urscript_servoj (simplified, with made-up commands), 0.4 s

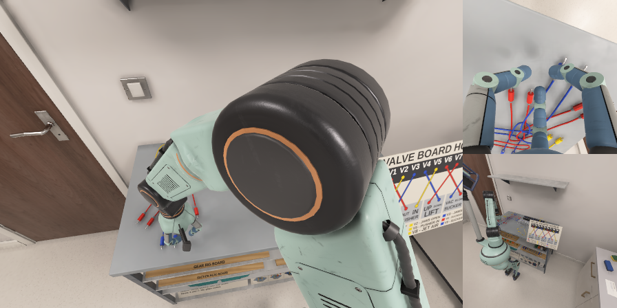R joints -45 26 112 -9 37 -29, 304 322 911, -1 -1 -100, 15 99 -1, 28, tips 0 -22 147, 19 11 146, -19 11 147. Torso joints 274. Base. Camera 52 202 1523, 67 -7 -74, -10 -99 0
servoj([-0.7873, 0.4491, 1.9586, -0.1642, 0.6496, -0.5049])
rq_move(205)
set_thumb([0.000, -0.022, 0.147])
set_index([0.019, 0.011, 0.146])
set_middle([-0.019, 0.011, 0.147])
set_torso([0.274])
set_base([0.000, 0.000, 0.0000])

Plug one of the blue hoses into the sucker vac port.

servoj([-0.8538, 0.5053, 1.8682, -0.1633, 0.6810, -0.6043])
set_middle([-0.019, 0.011, 0.146])
set_base([0.000, 0.000, -0.0001])
